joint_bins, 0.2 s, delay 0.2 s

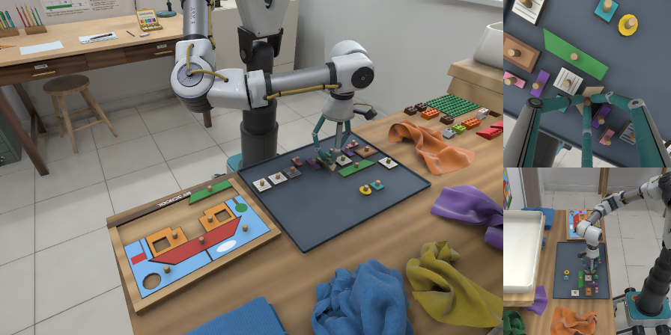R joints 49 28 -64 102 -126 99 -27, 435 -31 749, 0 0 -100, -3 -100 0, 12, tips 0 -12 199, 12 7 200, -10 6 200. Torso joints 349. Base. Camera 912 -582 1288, -66 39 -64, 52 86 -1

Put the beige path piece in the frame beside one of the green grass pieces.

128 128 128 128 128 128 128 0 128 136 124 118 122 123 138 122 123 128 128 128 128
